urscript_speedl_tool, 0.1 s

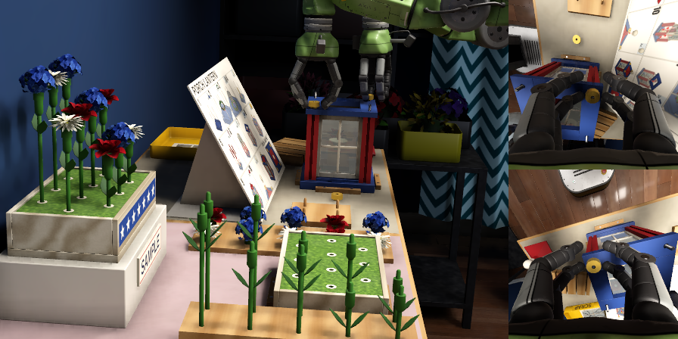R 292 338 1939, 7 100 -2, -33 0 -94, 28, tips 18 -22 146, 18 22 146, -18 22 147, -18 -23 146. L 142 337 1816, 0 100 -7, -100 0 1, 27, tips 19 22 146, 18 -22 146, -18 -22 147, -18 22 147. Base. Camera 537, 1 26 96, 100 -3 0

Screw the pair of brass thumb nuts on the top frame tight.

speedl(in_tool([0.000, 0.000, 0.000, 0.00, 0.00, 0.00]), a=5) # right
rq_move(214) # right
set_thumb([0.000, 0.000, 0.000]) # right
set_index([0.000, 0.000, 0.000]) # right
set_middle([0.000, -0.010, 0.000]) # right
set_ring([0.000, 0.000, 0.000]) # right
speedl(in_tool([0.000, 0.000, 0.000, 0.00, 0.00, 0.00]), a=5) # left
rq_move(215) # left
set_thumb([0.000, 0.000, 0.000]) # left
set_index([0.000, 0.000, 0.000]) # left
set_middle([0.000, 0.011, 0.001]) # left
set_ring([0.000, -0.007, 0.009]) # left
set_base([0.000, 0.000, 0.00])
